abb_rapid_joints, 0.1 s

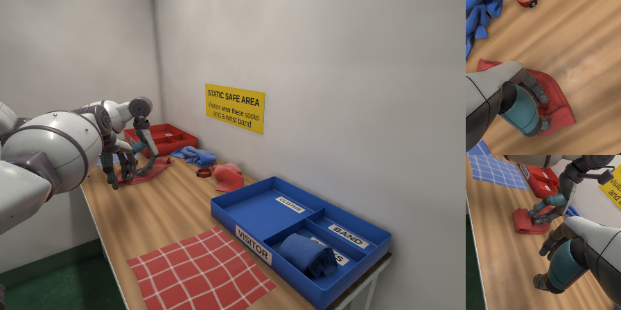R joints 41 46 -60 121 40 -60 20, 511 -54 97, 0 1 -100, 70 71 1, 42, tips 21 26 153, 30 89 155, 6 89 155. L joints 36 14 -26 86 28 -112 23, 594 126 49, -67 3 -74, -74 4 67, 29, tips 22 -34 153, 30 -83 155, 6 -82 154. Torso joints 570. Base. Camera 382 -884 477, 54 76 -36, 82 -57 1
T_ROB_R: MoveAbsJ [40.8,45.7,-60.1,120.8,40.0,-60.1,20.3], vmax, fine, tool0;
T_ROB_R: g_MoveTo 42.3;
T_ROB_R: Set_thumb [20.9,26.5,153.3];
T_ROB_R: Set_index [29.6,89.0,154.5];
T_ROB_R: Set_middle [6.0,89.4,154.8];
T_ROB_L: MoveAbsJ [36.0,14.2,-25.8,86.3,27.6,-112.1,22.7], vmax, fine, tool0;
T_ROB_L: g_MoveTo 28.7;
T_ROB_L: Set_thumb [21.6,-33.6,152.8];
T_ROB_L: Set_index [29.7,-83.1,154.6];
T_ROB_L: Set_middle [5.9,-82.3,154.1];
Set_torso [570.0];
Set_base [0.0,0.0,0.0];

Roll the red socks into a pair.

T_ROB_R: g_MoveTo 42.5;
T_ROB_R: Set_thumb [20.9,26.4,153.2];
T_ROB_R: Set_index [29.6,89.7,154.5];
T_ROB_R: Set_middle [6.0,88.8,154.3];
T_ROB_L: MoveAbsJ [36.2,14.1,-25.8,86.1,27.5,-112.1,22.7], vmax, fine, tool0;
T_ROB_L: g_MoveTo 27.9;
T_ROB_L: Set_thumb [21.5,-33.8,153.1];
T_ROB_L: Set_index [29.8,-83.0,154.1];
T_ROB_L: Set_middle [5.9,-82.6,154.0];
Set_base [-0.2,-0.1,0.0];
